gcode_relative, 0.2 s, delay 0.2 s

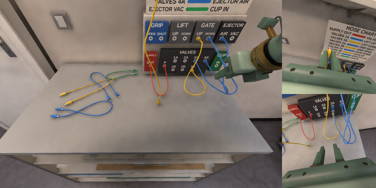R 499 -276 1050, 57 5 -82, 10 -100 0, 28. L 595 -54 1393, 95 1 -30, 1 -100 0, 13. Base. Head 0 46. Camera 184 0 1287, 69 0 -72, 0 -100 0

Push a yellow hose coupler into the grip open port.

T2 G91 G1 X0.1 Y-0.3 Z-5.0 A0.0 B0.0 C0.0 S0.0
